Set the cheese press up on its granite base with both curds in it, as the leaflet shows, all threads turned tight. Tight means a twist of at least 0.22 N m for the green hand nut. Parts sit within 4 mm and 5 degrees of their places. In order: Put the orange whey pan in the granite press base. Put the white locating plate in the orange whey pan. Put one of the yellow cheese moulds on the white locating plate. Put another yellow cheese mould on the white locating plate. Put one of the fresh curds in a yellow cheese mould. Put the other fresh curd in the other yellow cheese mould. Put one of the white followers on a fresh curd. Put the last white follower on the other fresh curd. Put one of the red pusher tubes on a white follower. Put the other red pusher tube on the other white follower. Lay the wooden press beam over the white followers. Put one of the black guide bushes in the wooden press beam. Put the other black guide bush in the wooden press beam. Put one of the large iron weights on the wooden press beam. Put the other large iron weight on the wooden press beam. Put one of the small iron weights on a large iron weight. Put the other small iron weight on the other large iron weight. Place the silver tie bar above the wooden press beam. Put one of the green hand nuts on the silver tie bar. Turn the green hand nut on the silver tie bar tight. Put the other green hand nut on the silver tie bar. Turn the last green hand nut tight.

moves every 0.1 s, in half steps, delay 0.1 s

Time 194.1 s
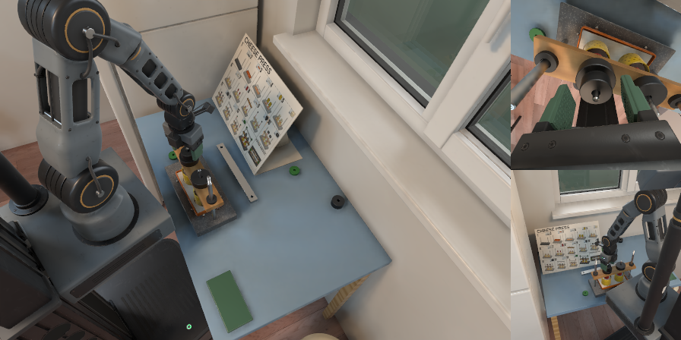C554 R454692404501600502586500449062e425570364

R568468486
R591488483
R600504481
R601516480500502500500
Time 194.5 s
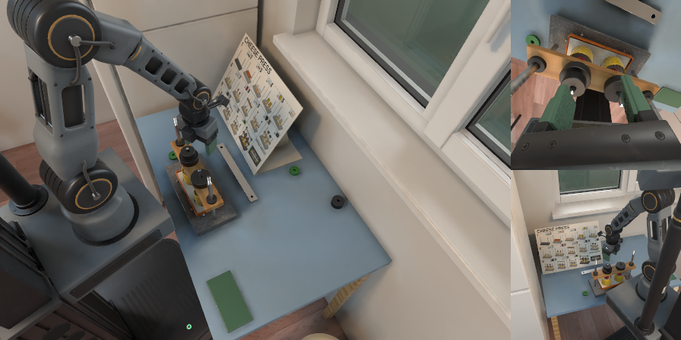C554 R467686401501600502586500449062e428570362

R600526481501504498500
R600530481502508497500
R599532483503514495500
R598534485506520494500
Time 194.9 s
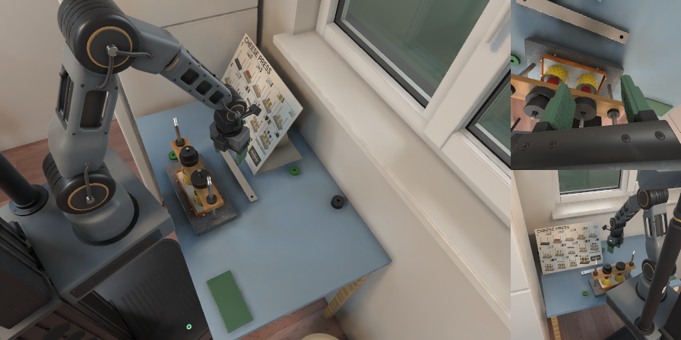C554 R488691397501600503584501446062e442576365

R600538486508522493500
R600540486508524491500
R600540486508526491500
R599540487508528491500
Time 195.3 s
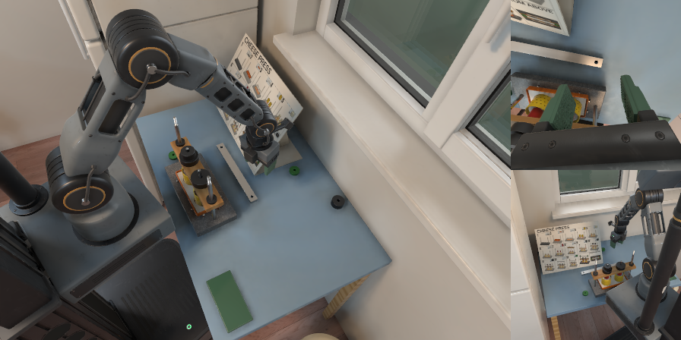C554 R509698394506600507575500434062e455584366

R597542486508528491500
R596544488508528491500
R598546489507528488500
R598546489507530488500
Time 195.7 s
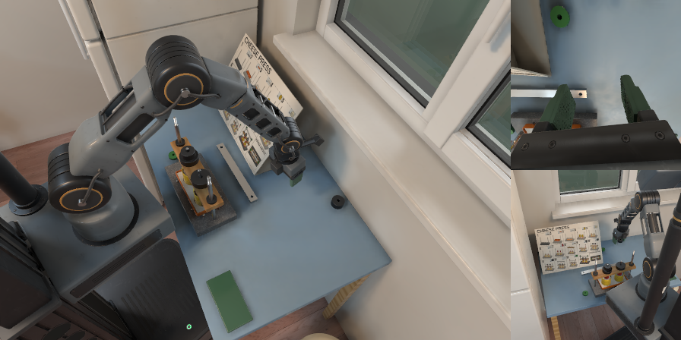C554 R533708391515598511558500419062e471599365

R595546490506528490500
R597548491506528490500
R596548493504526489500
R594548493504524489500
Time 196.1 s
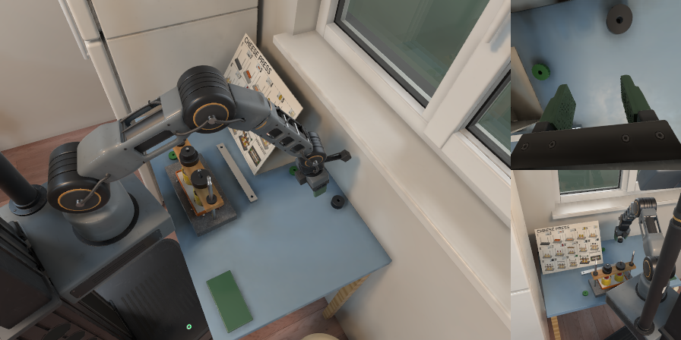C554 R553718388524596511540500408062e481615365

R593548495503522490500
R579544499502518492500
R559536501502514492500
R535522504501508494500
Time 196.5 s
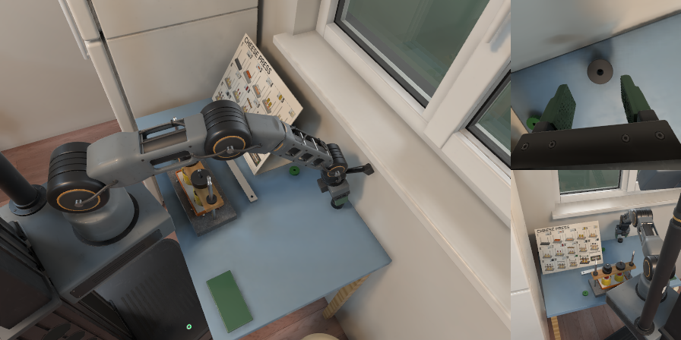C554 R570726387531595509528500404062e486631365

R515510502
hold
hold
hold
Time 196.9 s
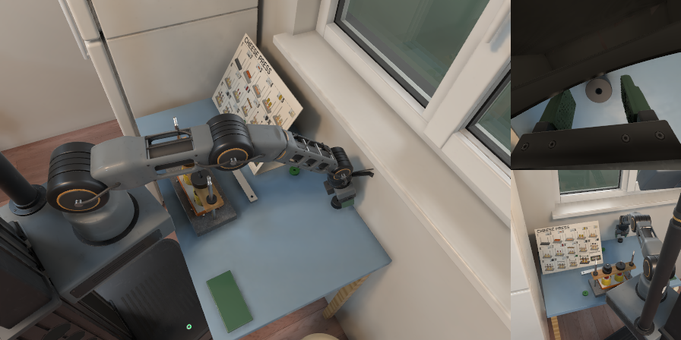C554 R574729388533594508524500403062e487638365

R500514500
R501528498
R501538498
R500536500
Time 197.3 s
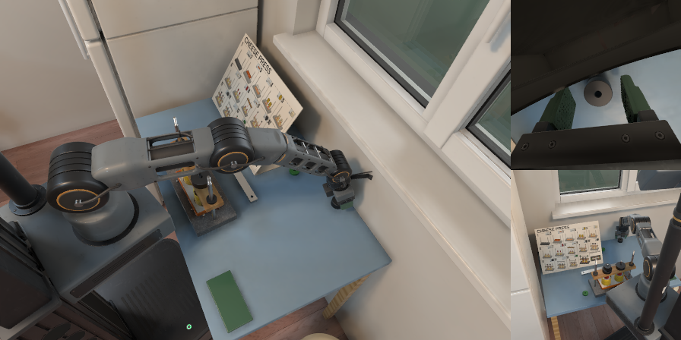C554 R574733387533594508524500403062e487641365

R500530500
R500522500
R500512500
hold
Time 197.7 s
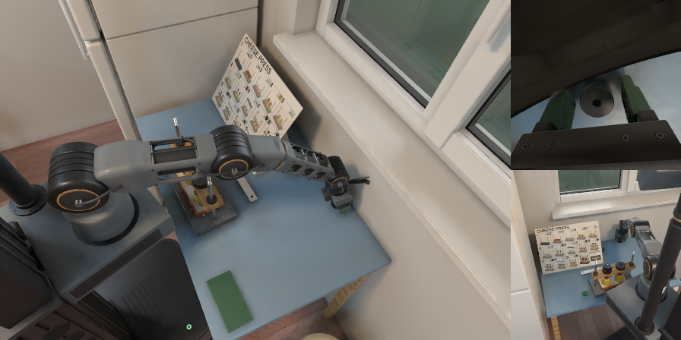C554 R574738387533594508524500403062e487648365

hold
R500500500500500500460
R500500500500500500460
R500500500500500500460
hold
R500500500500500500460
R500500500500500500460
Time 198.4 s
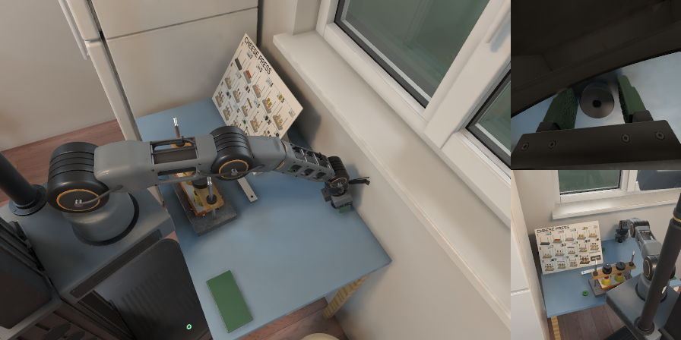C554 R574739387533594508524500403051e487648365

R500500500500500500460
R500500500500500500490
R498498499500502500490
R497484501500502500490
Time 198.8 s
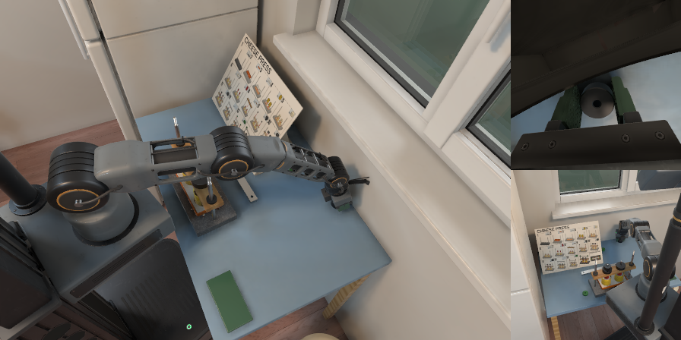C554 R574739387533594508524500403041e487648365

R492468502500502500500
R470454508500510500500
R442452513500518500500
R421448517500524500500
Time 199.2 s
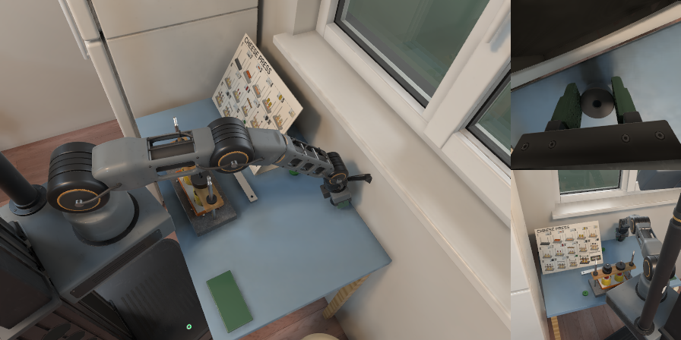C554 R571733388534594507521500402041e487639366

R410450516499526502500
R407452514499528502500
R408452512499532502500
R408452512500534500500
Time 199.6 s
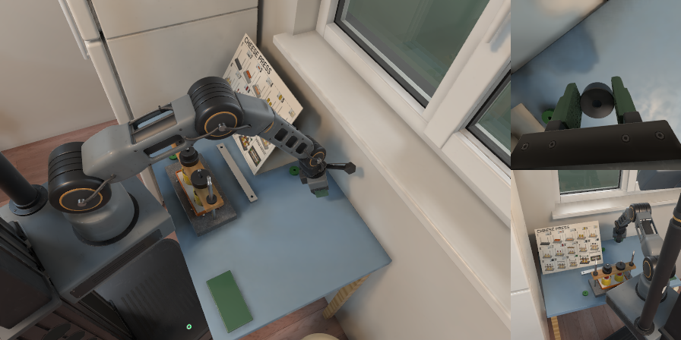C554 R554723391535594501502500400041e479616370

R406454511500534500500
R405454508499534502500
R405454506499536502500
R406454504500536500500
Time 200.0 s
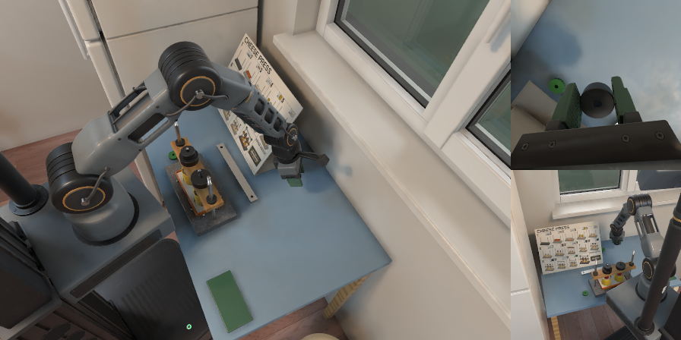C554 R531711394533594491475500403041e465596374

R404454503500538500500
R404452498499538502500
R405454497499536502500
R404454494500536500500
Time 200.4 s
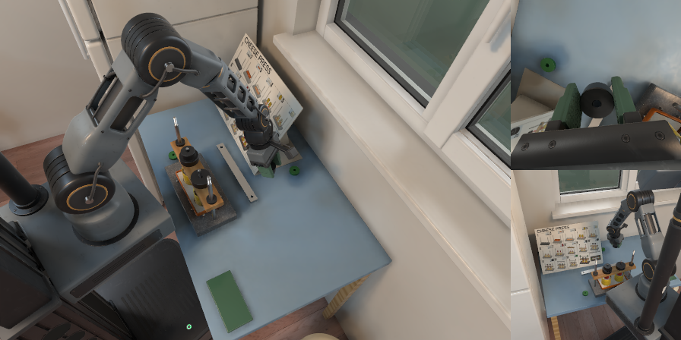C554 R513703394531594484452500412041e455587374

R405454492500536500500
R406454488499534502500
R406454483499534502500
R404456478499532502500
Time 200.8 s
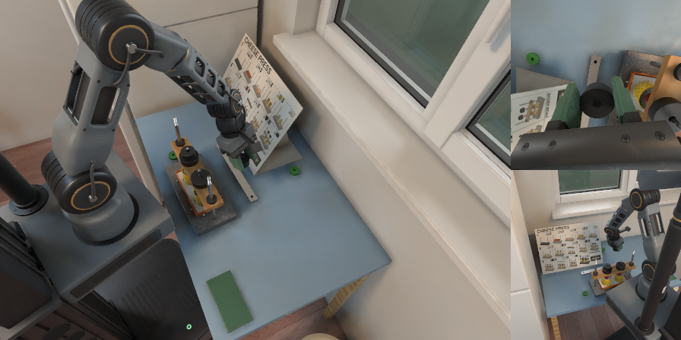C554 R491692392525594476430500429041e438576369

R406458474499530502500
R412466468499528502500
R421476464499524502500
R443496470500518500500
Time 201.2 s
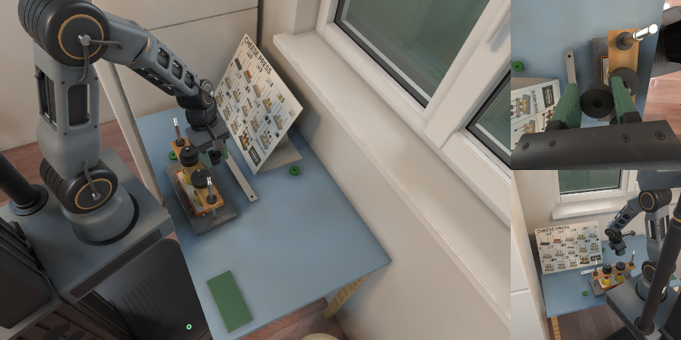C554 R472684386519594471416500445041e425570360

R469512482500512500500
R489514491499506502500
hold
hold
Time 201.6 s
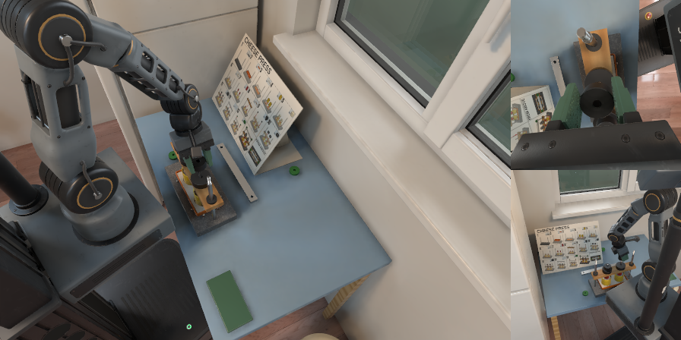C554 R466685382517594470413500451041e424569360

hold
R500512500
R498526499498500499500
R498528499
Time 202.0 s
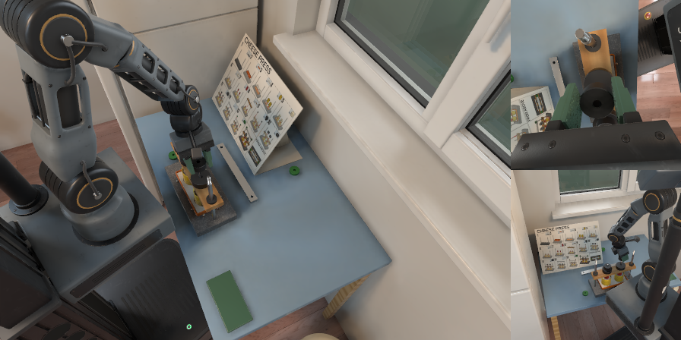C554 R465686382517594470413500451041e425570361

R500526500
R500530500
R500536500
R500530500
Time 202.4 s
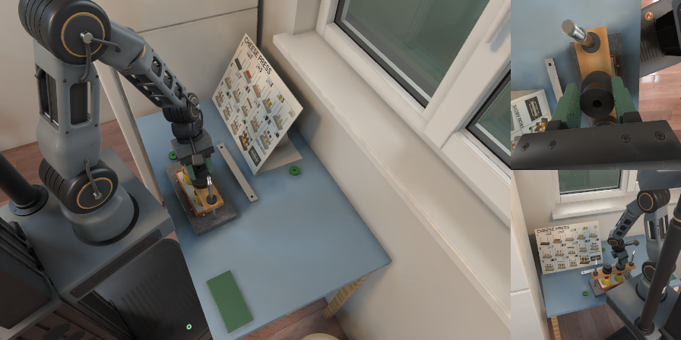C554 R465693382517594469413500451041e429572366

R500520500
R500508500
hold
hold
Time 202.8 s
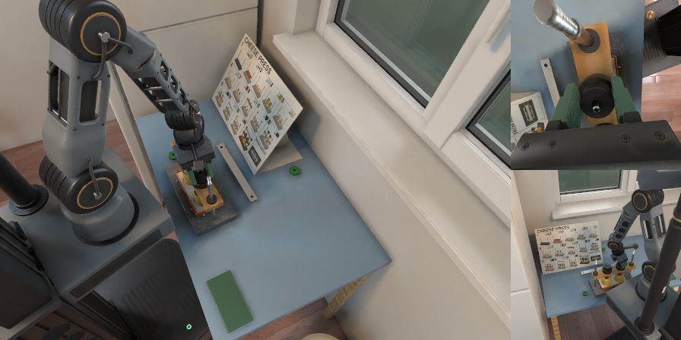C554 R465698382517594469413500451041e433574370

hold
R500500500500500500512
hold
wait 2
R500498500
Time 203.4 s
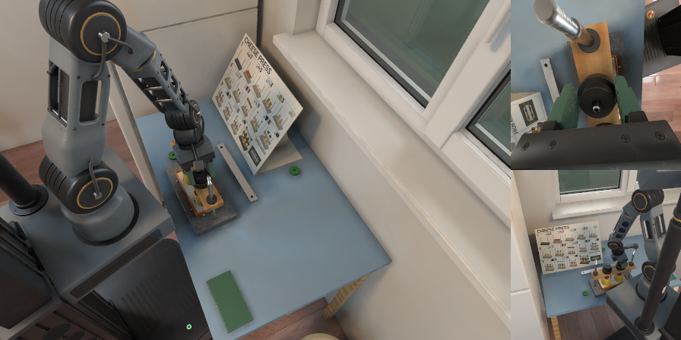C554 R465698382517594469413500451053e433574370

R500480500
R501460503
R506450510
R517452523502500501500
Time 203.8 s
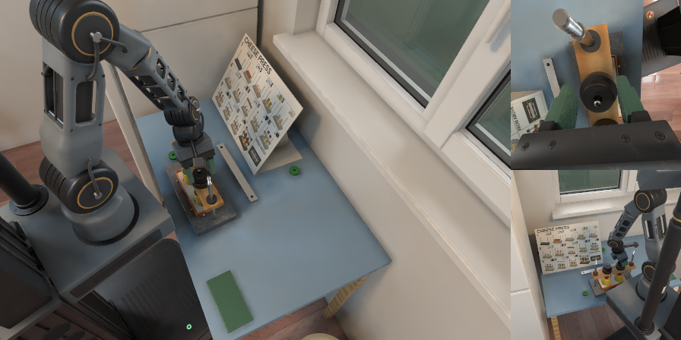C554 R465693382517594469413500451053e430572367

R535470548503500502500
R549496567503502502500
R555526577503502502500
R553546576505500503500
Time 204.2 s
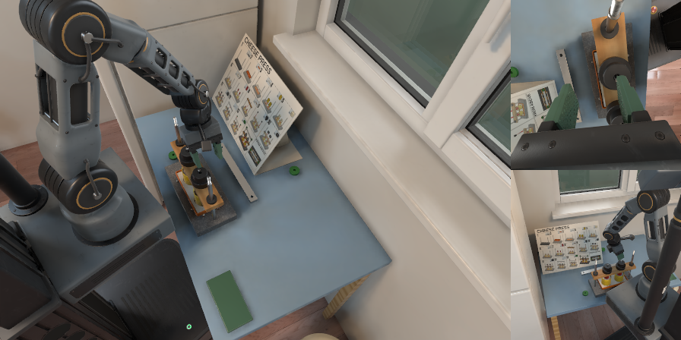C554 R472687391516594471412500452053e430572367

R549562567505500503500
R544574560506500501500
R538584551506500501500
R530590545506500501500
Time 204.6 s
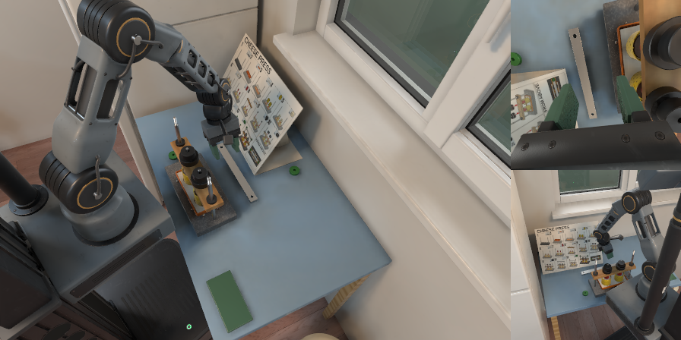C554 R482700406514595474412499452053e443583381

R524596534506500501500
R518594524
R511576513
R505554507
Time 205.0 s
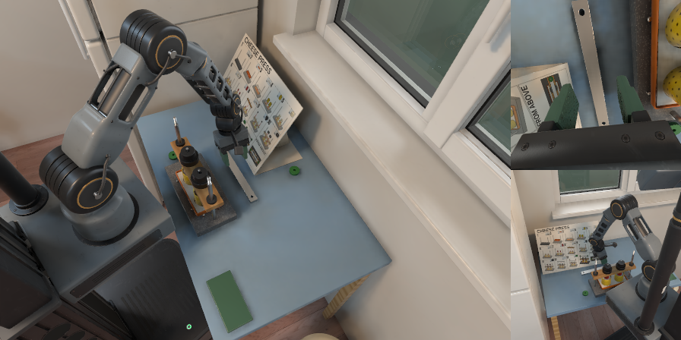C554 R488719414512596477412500453053e453598392

R501526503
R500508500
hold
hold
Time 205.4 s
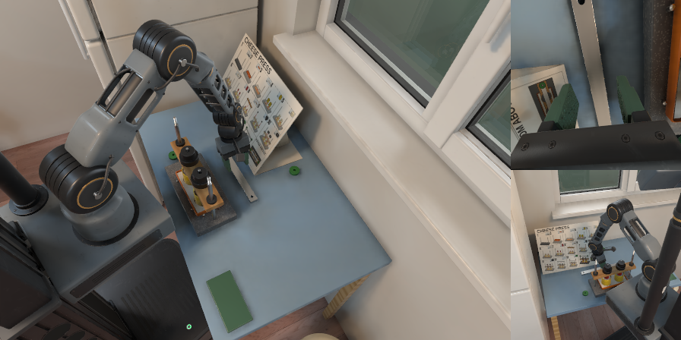C554 R488726415513596477412500452053e455604395

R500516500500500500493
R502534501
R502544501
R500546500
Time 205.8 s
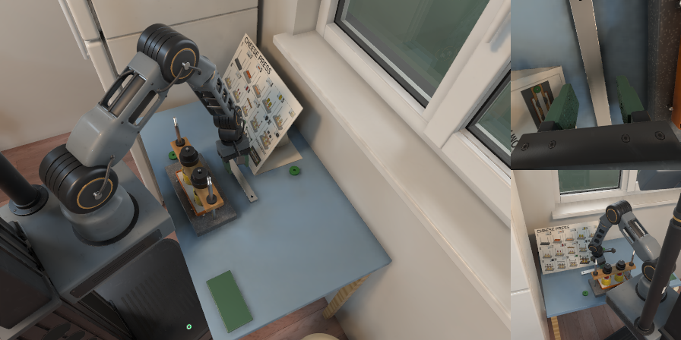C554 R489732415512596477412500453046e457608397

R500538500
R500526500
R502512501
R500504500
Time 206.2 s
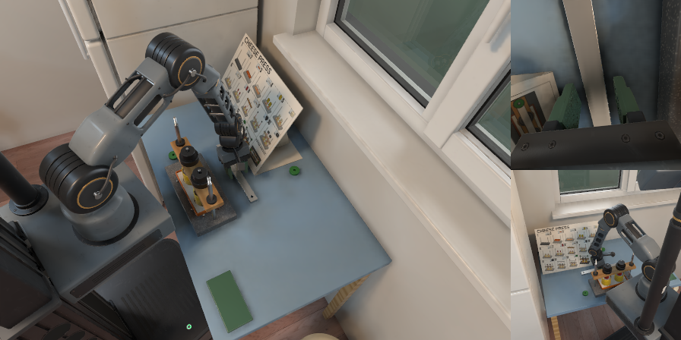C554 R489738415513596477412500452046e458613399

hold
hold
R500500500502500501460
R500500500502500501460
R500500500500500500460
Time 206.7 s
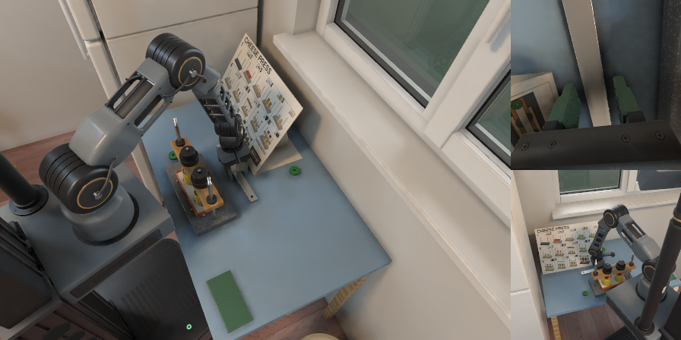C554 R489739415512597478412500452046e459613399

hold
R500500500
R500500500500500500461
hold
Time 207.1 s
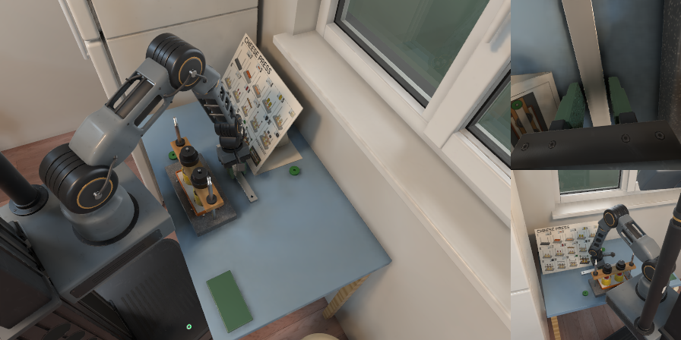C554 R489739415512597477412500452031e459613399

hold
R500488500
R500466500
R499436497
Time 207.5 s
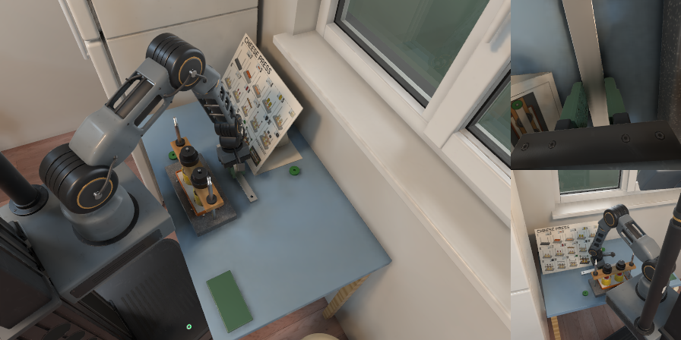C554 R489738415512597477412500452026e458613399

R496410495
R492396493
R488392489
R484392484
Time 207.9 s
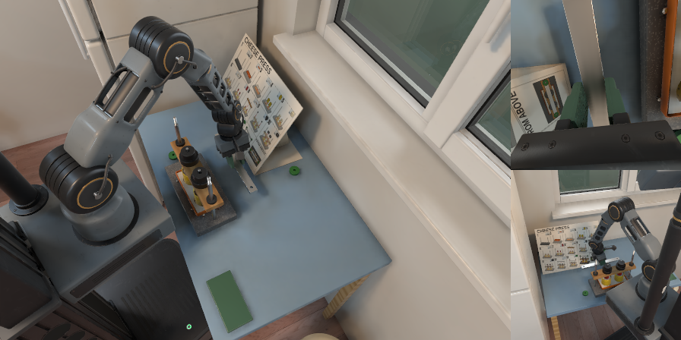C554 R487718414513597478412501452026e451595390

R479394481
R473396475
R467398470
R460404466
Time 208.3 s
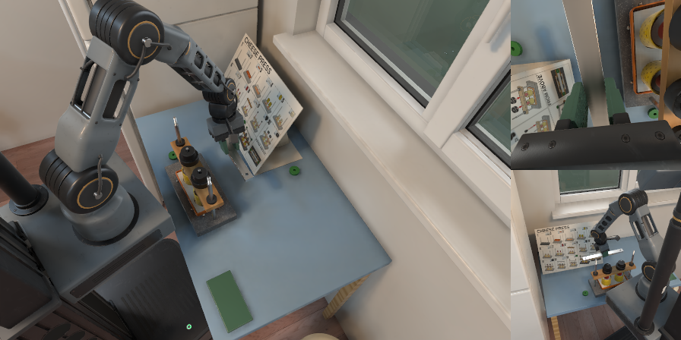C554 R483695409513597478412501452026e439579378

R454408460499498502500
R443416454
R435426449
R429442446
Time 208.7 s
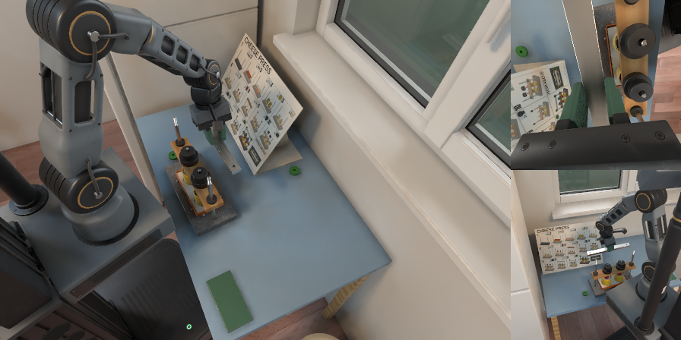C554 R474678402513597478413501451026e428571365

R423460445
R427480451
R442502465
R465510480
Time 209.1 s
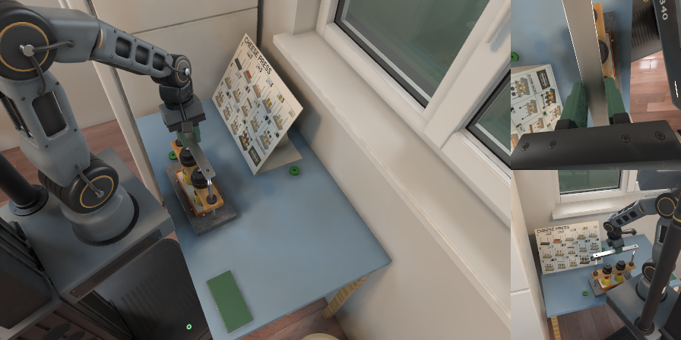C554 R458669391513597478413501451026e413567349

hold
R497500498
R500500500
hold
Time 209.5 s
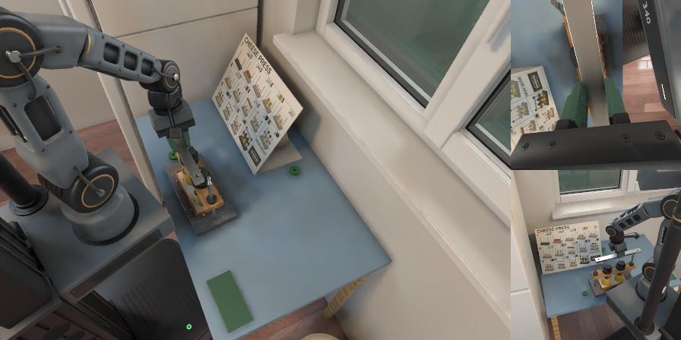C554 R454671388512597477412500452026e411567346

R502500504
R506500506
R509500505
R510500506
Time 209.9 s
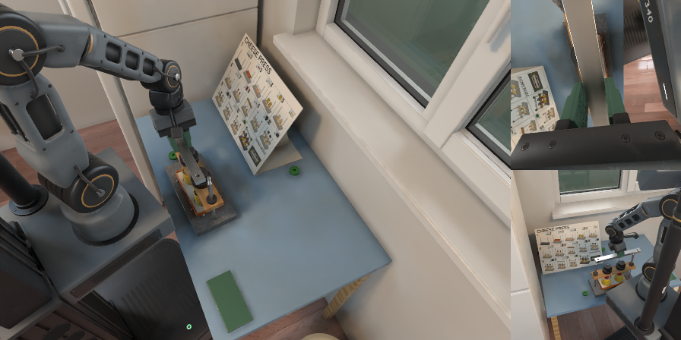C554 R455671389512597477412500452026e412567347

R509500508
R509500508
R510500506
R509502505
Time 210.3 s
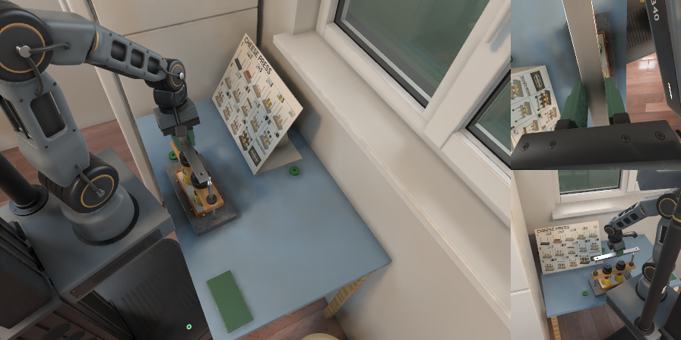C554 R457672390512597477412500452026e414567349

R508504507
R508506507
R507506504
R507506504
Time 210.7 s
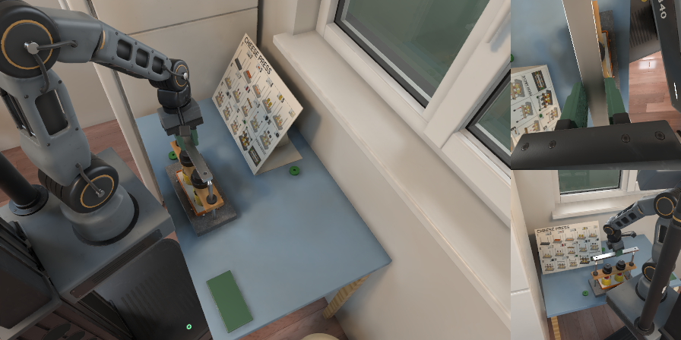C554 R458673391512597477412500452026e415567351

R506506506
R506506506
R503508502
R500510500
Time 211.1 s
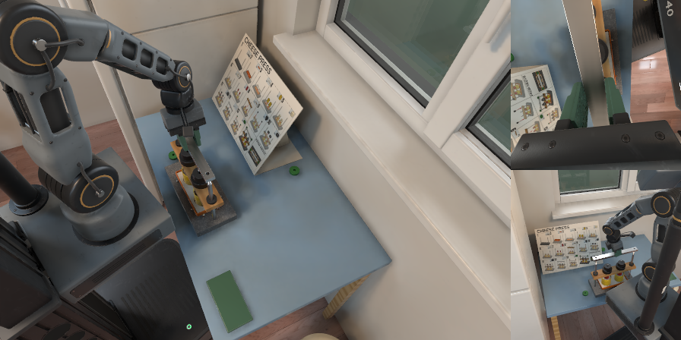C554 R460675392512597478412500452026e417568354

R498510499
R500510500
R500510500
R500510500
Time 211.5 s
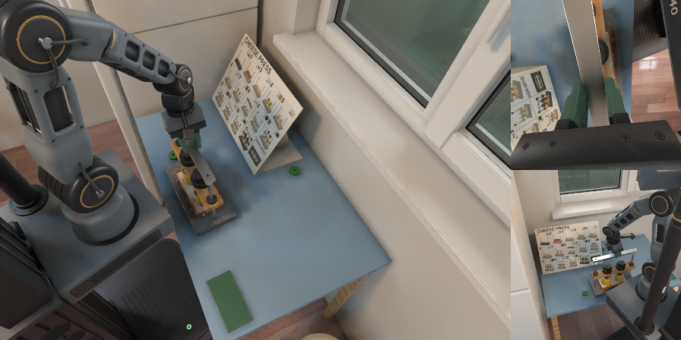C554 R460677392512597478412500452026e419568356

R500510500
R500510500
R500510500
R500510500
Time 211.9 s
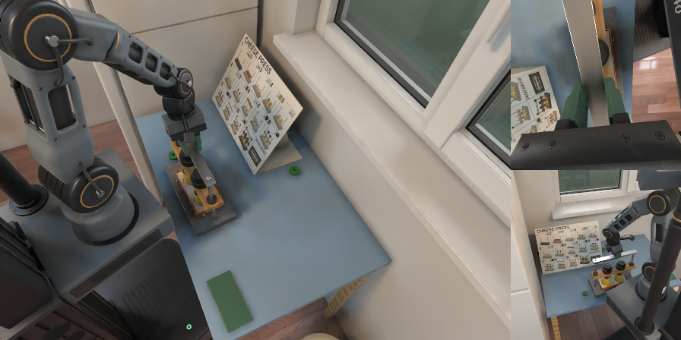C554 R460679392512597477412500452026e420568357

R500510500
R500510500
R500508500
R500504500
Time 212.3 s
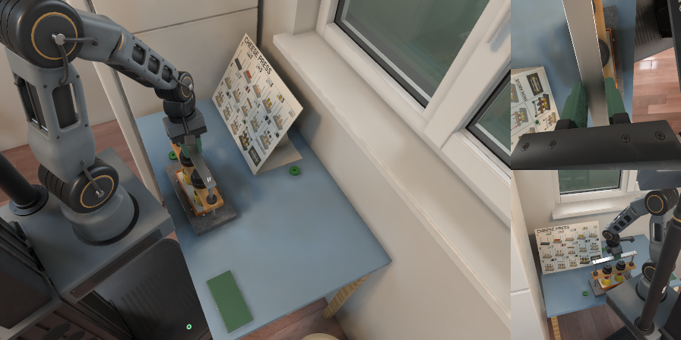C554 R460682392512597477412500452026e421569359

hold
hold
R500502500500500500530
hold
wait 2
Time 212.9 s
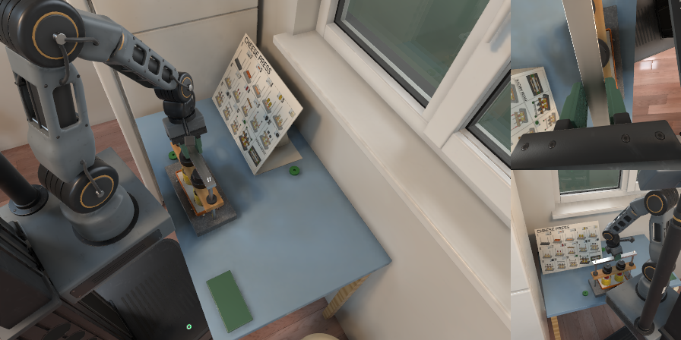C554 R460682392513597477412500452032e421569359

hold
hold
hold
hold
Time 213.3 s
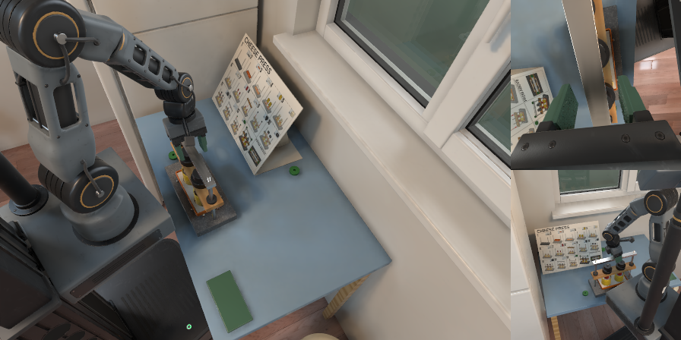C554 R460682392513597477412500452056e421569359

R500496500
R500480500
R495462501
R472454509
R448460519
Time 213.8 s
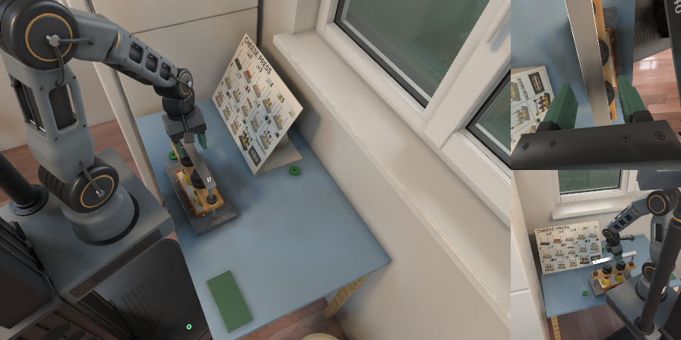C554 R459678392513597477412500452056e419568356

R427476532
R414492538
R411508544500498500500
R412520549500496500500
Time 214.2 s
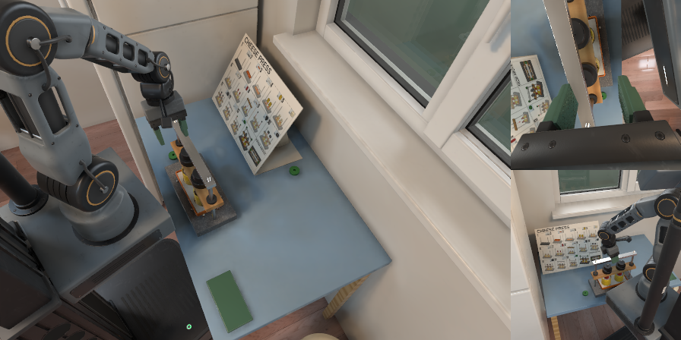C554 R445672398513597477413501452056e414567352

R418534555497494501500
R428544558497490501500
R443556560497488501500
R458566561498488499500
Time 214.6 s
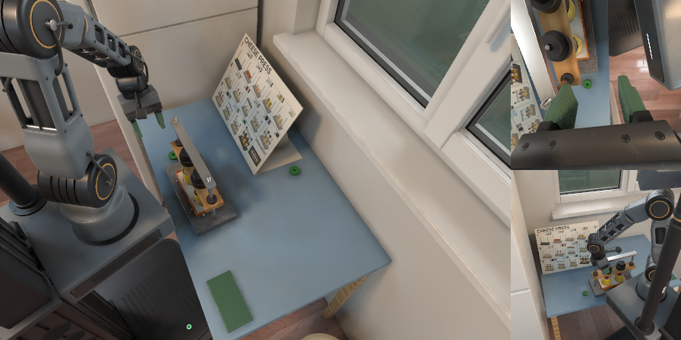C554 R428679410515596477415501447056e413569363

R480578560497486498500
R500586557497484498500
R518590549497486498500
R530592540498486496500
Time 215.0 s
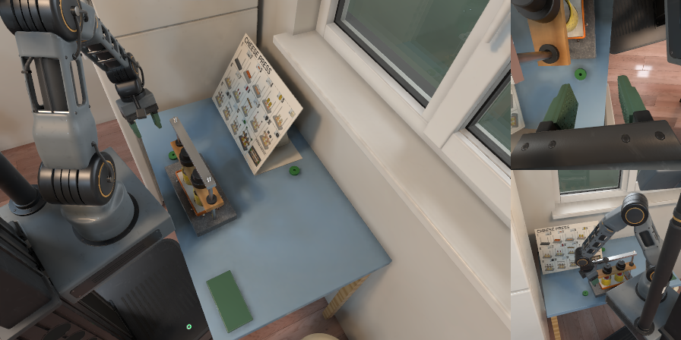C554 R423697423520595475422500438056e412581390

R535592531499486497500
R536594525499488497500
R531596518
R526592510
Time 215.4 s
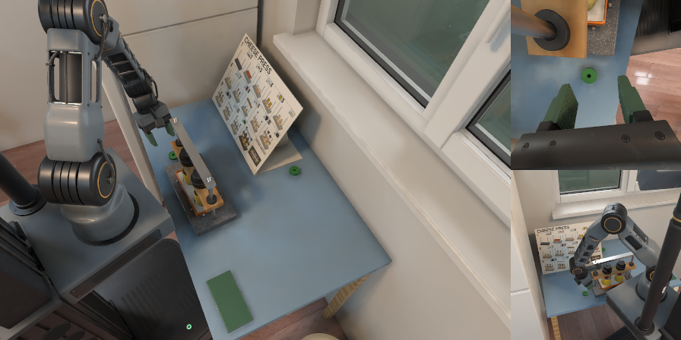C554 R429714429523594475427500431056e415591402

R516574504500498500500
R508550502
R502524501
R500508500
